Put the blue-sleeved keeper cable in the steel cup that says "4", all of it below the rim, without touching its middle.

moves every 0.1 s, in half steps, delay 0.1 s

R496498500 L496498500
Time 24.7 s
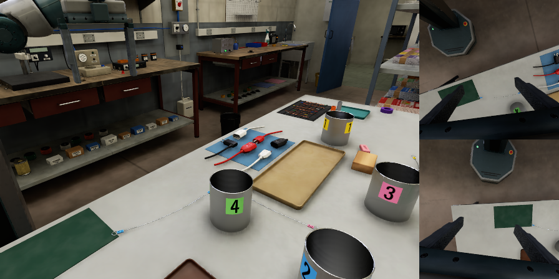C525 R374530333500600500580500560128e300475292 L436532416500600500580500560128e436460501

B503503496
B510512487
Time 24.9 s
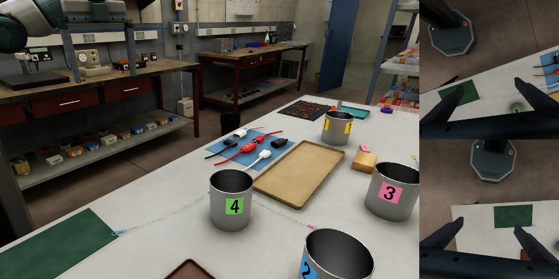C525 R374530333500600500580500560128e300475292 L436532416500600500580500560128e436460501

B520523476
B530533465
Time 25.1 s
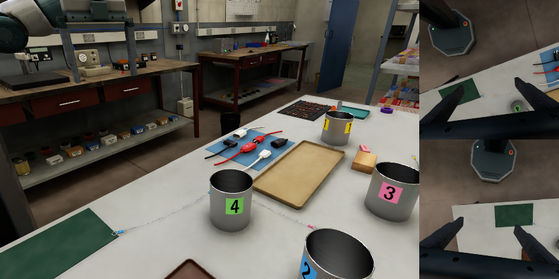C525 R374530331500600500582500558128e301475292 L438531412500600500582500558128e439460498

B537540457
B541544453
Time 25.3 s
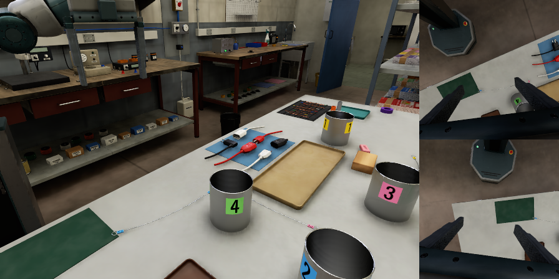C525 R377530327500600500584500555128e303475291 L444531406500600500584500554128e451460490

L498498502 B541544453
B537540456
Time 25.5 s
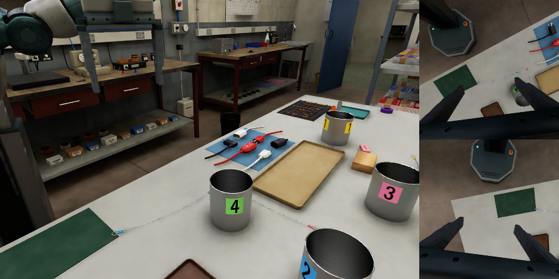C525 R386531318499600500588500547128e306476289 L459532390499600500588500547128e467460477

B530532463
B521523474
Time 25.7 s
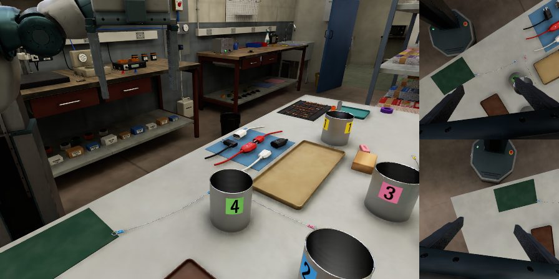C525 R389531311499600500591501542128e308475287 L467532379499600500591501541128e481460465

B510512487
hold
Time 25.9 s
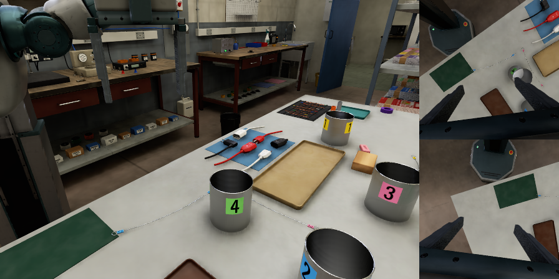C525 R390531308500600500592500539128e308475285 L470532373499600500592500539128e490459456

hold
hold
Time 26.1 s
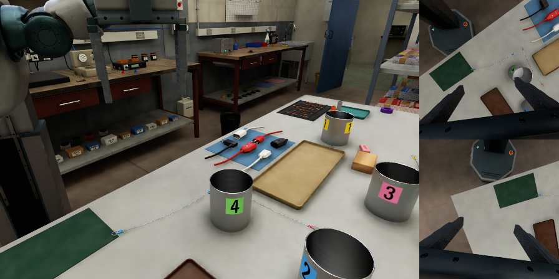C525 R390530308500600500592500538128e308475285 L470532373500600500592500538128e491460455

hold
hold
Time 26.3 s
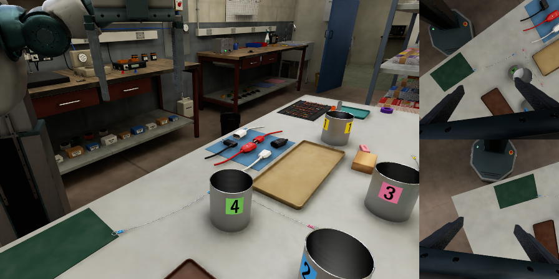C525 R389530308500600500592500538128e308475286 L469531373500600500592500538128e491460455

hold
hold
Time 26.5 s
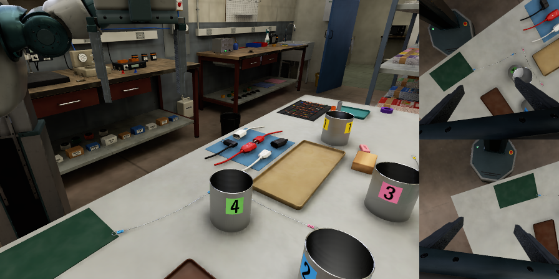C525 R390530307500600500592500538128e309475286 L471532372500600500592500538128e491460455

hold
hold
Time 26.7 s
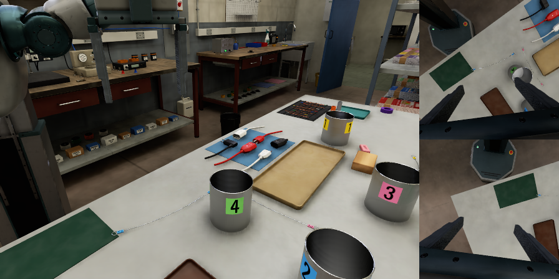C525 R390530308500600500592500538128e309475286 L470532372500600500592500538128e491460455

hold
hold
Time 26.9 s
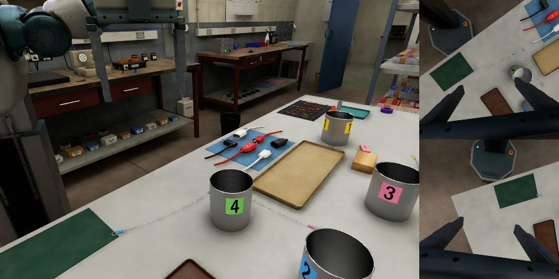C525 R390530308500600500592500538128e309475286 L470532373500600500592500538128e491460455

hold
hold
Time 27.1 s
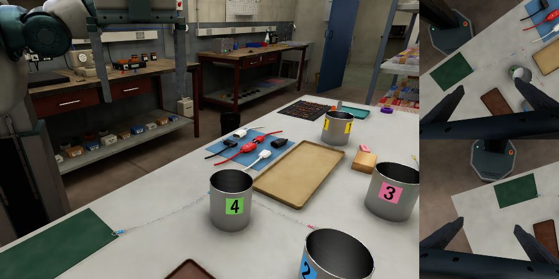C525 R390530308500600500592500538128e309475286 L470532373500600500592500538128e491460455

L503502508500494500460
L509506513500488500460
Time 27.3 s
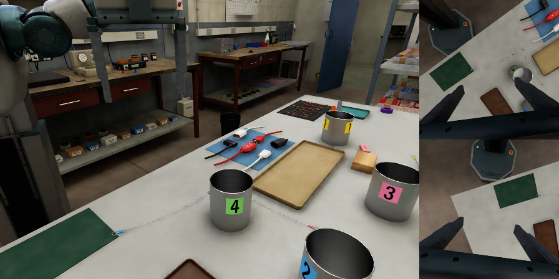C525 R390530308500600500592500538128e309475286 L470532373500600500592500538128e491460455

L522518526500474500460
L537530537500462500460
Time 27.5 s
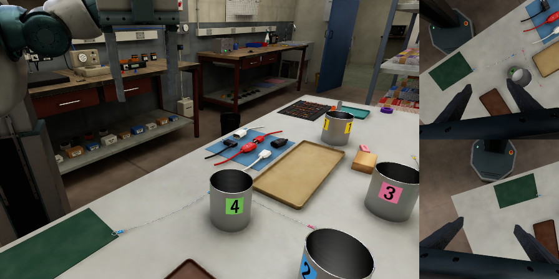C525 R390530308500600500592500538128e309475286 L471532373500600500591500540088e491461456

L550542549500448500468
L558550558500440500500
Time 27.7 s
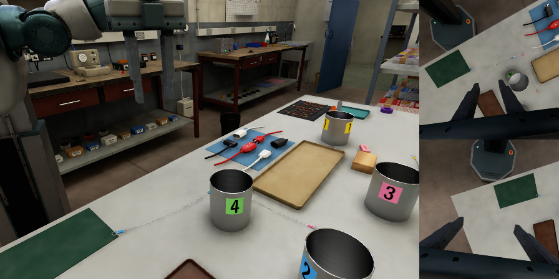C525 R390530308500600500592500538128e309475286 L475535377499600500586501551044e492465459

L552550554500442498500
L539542541502456498500
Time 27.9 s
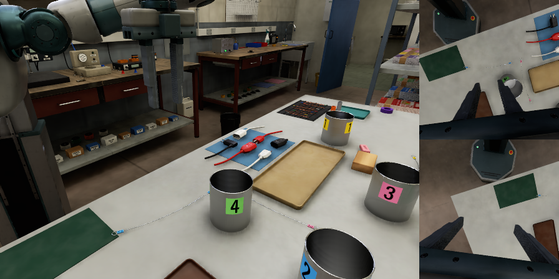C525 R390530308500600500592500538128e309475286 L478538380499600499579501562044e494474464

L524530528502468498500e509582513
L518522521502476498500e503548512
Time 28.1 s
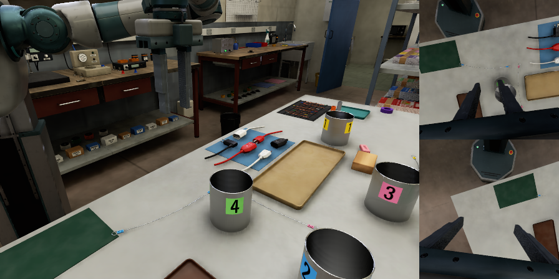C525 R390530308500600500592500538128e309475286 L483543384499600499567501574044e496487467

L513520519502478498500e497520516
L515518519502480498500
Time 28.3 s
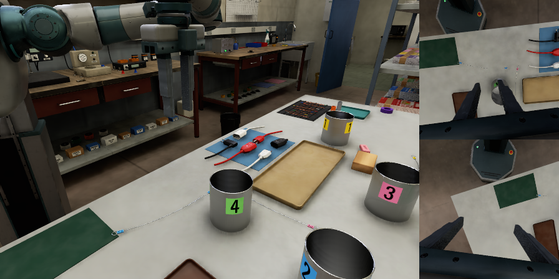C525 R390530308500600500592500538128e309476286 L484544385499600499564501577044e496492468

L516520521502480498500
L516520521500480500500
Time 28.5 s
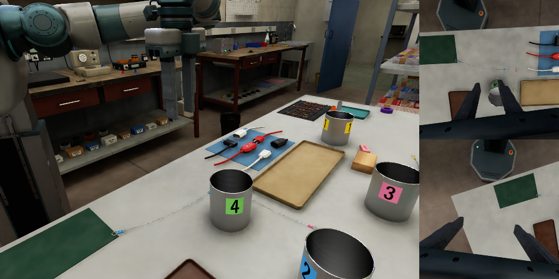C525 R390530308500600500592500538128e309475286 L485546386500600500559500581044e496491470

L515520519500480500500
L515518519500480500500
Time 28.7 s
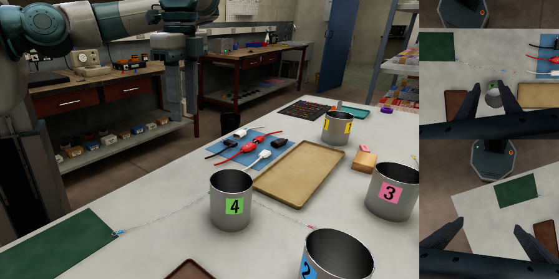C525 R390530308500600500592500538128e309475286 L487548388500600500553500585044e494487472

L520528523500472500500
L537556537498450500500
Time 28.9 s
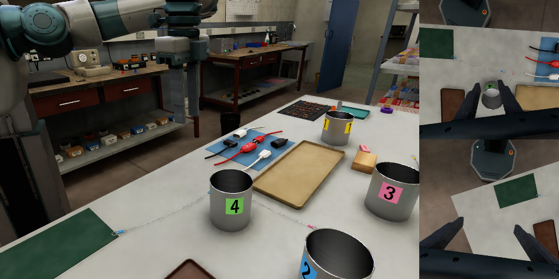C525 R390530308500600500592500538128e309475286 L489550389500600500548500587044e493484474

L554590552498426498500
L563616562500408498500
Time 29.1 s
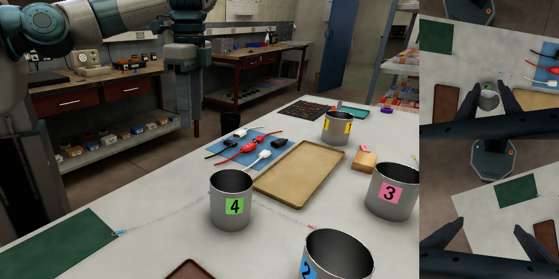C525 R390530308500600500592500538128e309475286 L491555392499600500536500593044e491481476

L560632560500400498500
L552642552500398498500
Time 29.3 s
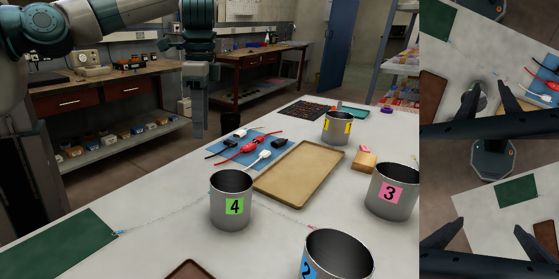C525 R390530308500600500592500538128e309475286 L497564397499600500511500599044e489476479

L541646543500398498500
L531642534500404498500
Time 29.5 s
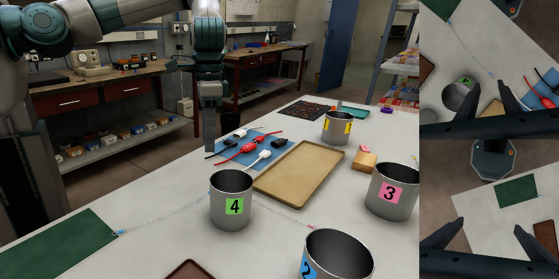C525 R390530308500600500592500538128e309475286 L501576401499600500483500598044e488476479

L520632525500412498500
L511614517500426498500
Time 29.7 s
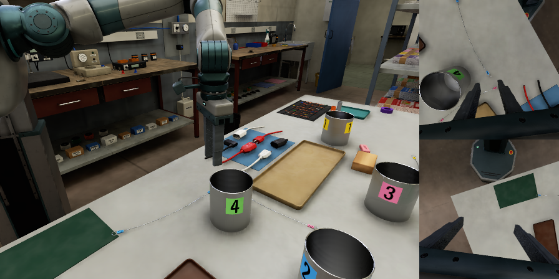C525 R390530308500600500592500538128e309475286 L503585403499600500463500593044e490479478

L505592510500440498500
L500566506500456498500
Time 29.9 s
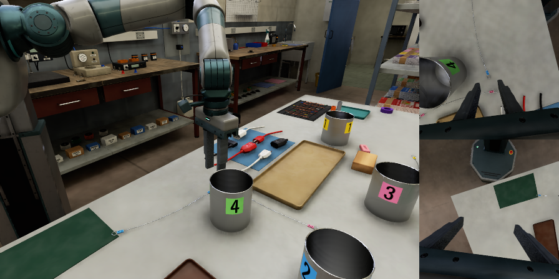C525 R390530308500600500592500538128e309475286 L505597405500600500439500580044e492483476

L498542502500472498500
L498520500500484500500
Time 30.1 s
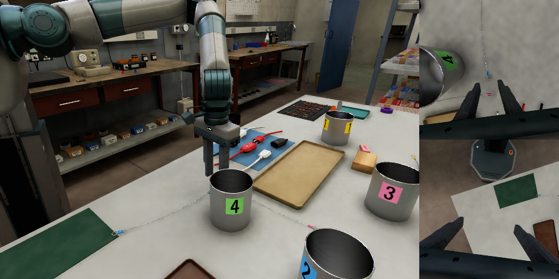C525 R390530308500600500592500538128e309475286 L505602405500600500430500572044e493486475

hold
L498500502
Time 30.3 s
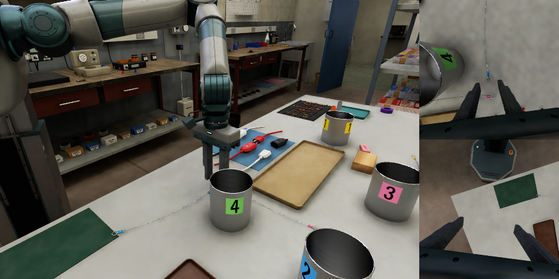C525 R390530308500600500592500538128e309475286 L505604405500600500427500569044e493488474

hold
hold
hold
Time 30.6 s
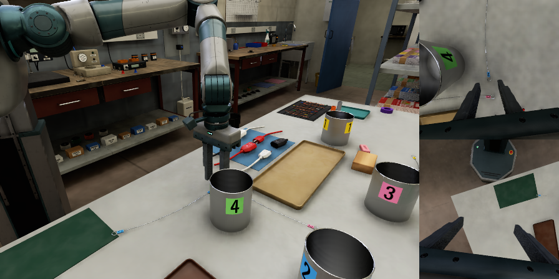C525 R390530308500600500592500538128e309475286 L505604405500600500427500568044e494488474

hold
hold
L496494502
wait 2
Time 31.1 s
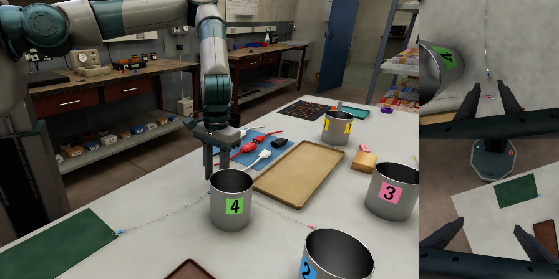C525 R390530308500600500592500538128e309475286 L505604405500600500427500568044e493488474

hold
hold
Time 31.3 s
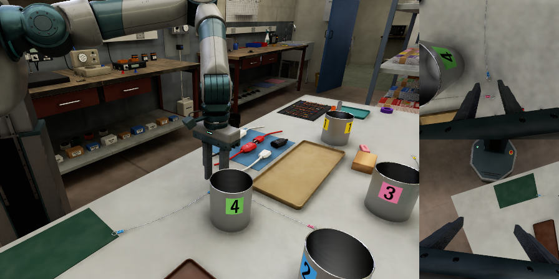C525 R390530308500600500592500538128e309475286 L505604405500600500427500568044e493488474

L498498500500500498482
L496502500
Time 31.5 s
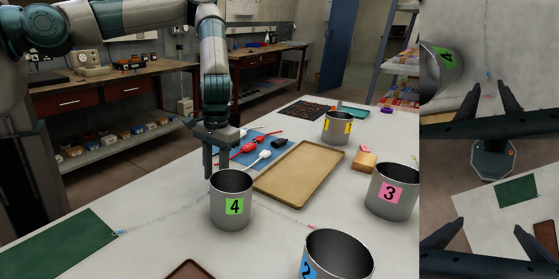C525 R390530308500600500592500538128e309475286 L505604405500600500427500568044e493488474

L494506498
L492510499498498500500
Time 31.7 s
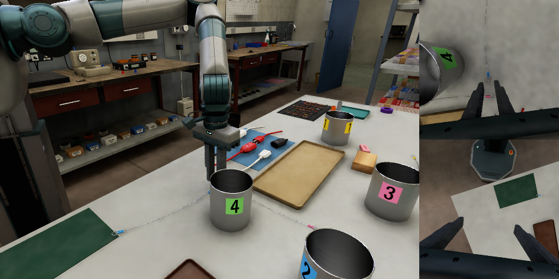C525 R390530308500600500592500538128e309475286 L505604405500600500427500568026e493488474

L494512496
L494512498
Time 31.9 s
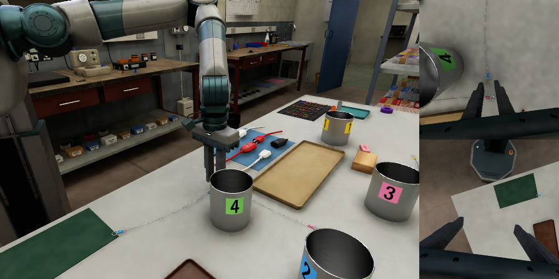C525 R390530308500600500592500538128e309475286 L504605405500600500427500568026e494488474

L494512498
L494510498
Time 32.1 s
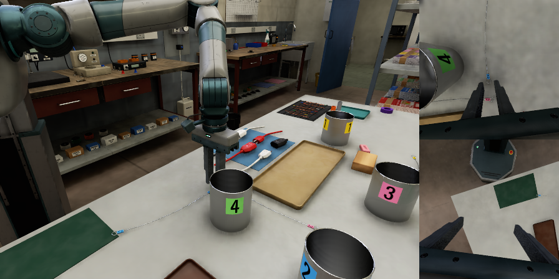C525 R390530308500600500592500538128e309475286 L504606404500600500426500568026e494489474

L496510498
L498510500
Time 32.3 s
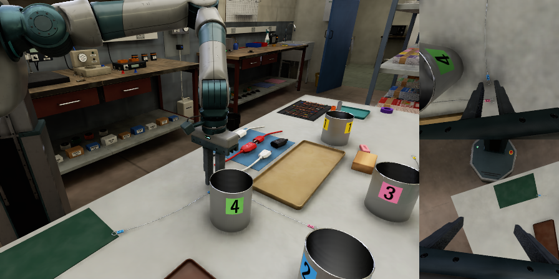C525 R390530308500600500592500538128e309475286 L504607404500600499426500568026e494490473

L498512502
L498512502
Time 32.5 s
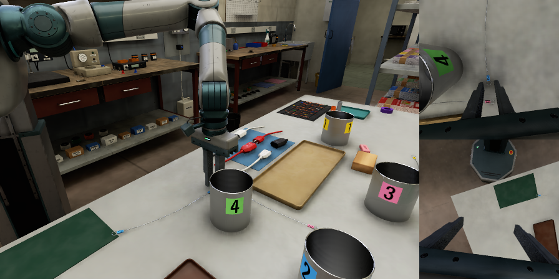C525 R390530308500600500592500538128e309475286 L504608404500600499426500568026e494491473

L498512502
L498510500
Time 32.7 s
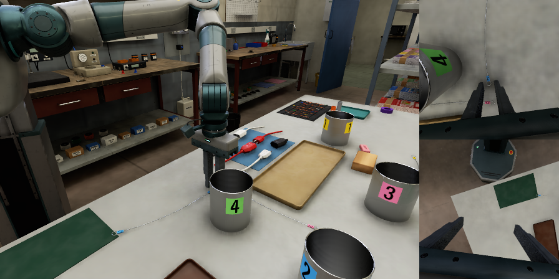C525 R390530308500600500592500538128e309475286 L504610404500600499426500567026e494491473

L498510500
L498498500
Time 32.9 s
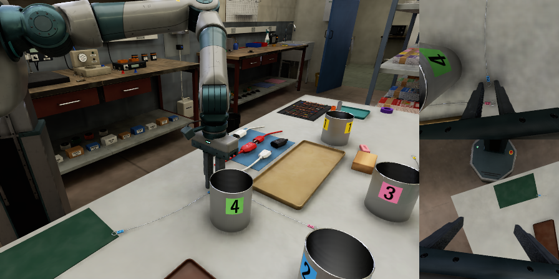C525 R390530308500600500592500538128e309475286 L504610404500600499426500567026e495492473

hold
hold
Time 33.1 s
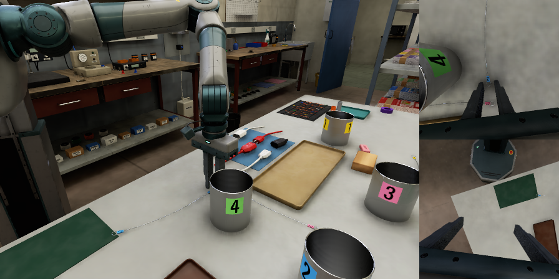C525 R390530308500600500592500538128e309475286 L504610404500600500426500567026e495492473

hold
hold
